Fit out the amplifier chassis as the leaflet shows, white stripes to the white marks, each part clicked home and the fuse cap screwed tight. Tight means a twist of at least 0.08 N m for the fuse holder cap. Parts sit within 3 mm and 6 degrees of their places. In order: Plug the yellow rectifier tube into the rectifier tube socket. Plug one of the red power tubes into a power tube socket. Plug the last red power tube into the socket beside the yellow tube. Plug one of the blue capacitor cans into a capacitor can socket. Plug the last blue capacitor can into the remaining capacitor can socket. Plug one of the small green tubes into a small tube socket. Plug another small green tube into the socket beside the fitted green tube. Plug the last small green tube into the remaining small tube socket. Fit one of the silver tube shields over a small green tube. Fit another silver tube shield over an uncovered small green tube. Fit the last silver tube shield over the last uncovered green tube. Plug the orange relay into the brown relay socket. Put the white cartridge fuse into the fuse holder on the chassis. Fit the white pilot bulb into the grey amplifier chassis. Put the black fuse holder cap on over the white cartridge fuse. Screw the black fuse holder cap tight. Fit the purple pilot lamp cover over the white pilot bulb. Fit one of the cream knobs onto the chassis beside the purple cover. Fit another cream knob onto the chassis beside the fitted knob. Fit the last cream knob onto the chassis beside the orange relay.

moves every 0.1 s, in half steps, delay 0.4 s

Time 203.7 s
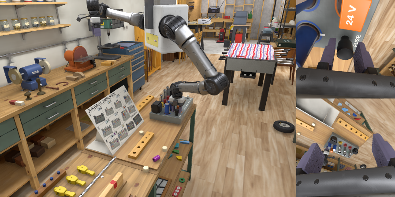C525 R411551620500600500464500593094e407517700 L544681587500600500595500469037e589606525

L500500500498388501500
L499500503498388501500
L500500500500388500500
L500500500500388500500
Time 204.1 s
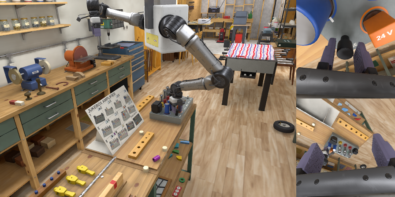C525 R411551620500600500464500593094e407517700 L544680587500600500588500547037e601601539

L500500500498388501500
L501498502498390501500
L501500502498408501500
L499500498498432501485
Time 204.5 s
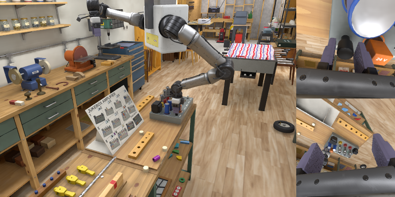C525 R411551620500600500464500593094e407517700 L544681587500600500517500599037e610593564

L499500498500462500500
hold
L500500500
hold
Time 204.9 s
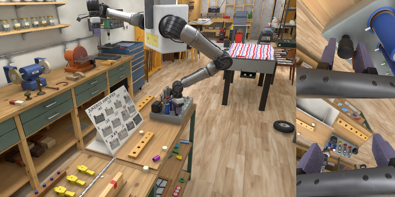C525 R411551620500600500464500593094e407517700 L544681587500600500448501585037e610586585

hold
L502500499500504500500
L502500499500524500492
L500500500500550500500
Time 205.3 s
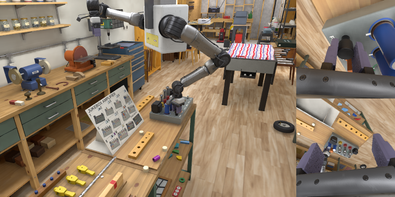C525 R411551620500600500464500593094e407517700 L544680587500600500439500579028e610586587

L500500500500582500500
L500500500500602500500
L500500500500610500500
L500500500500612500500
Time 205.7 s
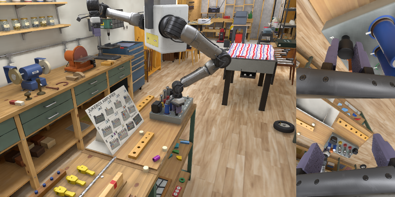C525 R411551620500600500464500593094e407517700 L544681587500600500448500585028e610586585

L500500500500612500500
L500500500500612500500
L501500502500612500500
L501500502500612500500
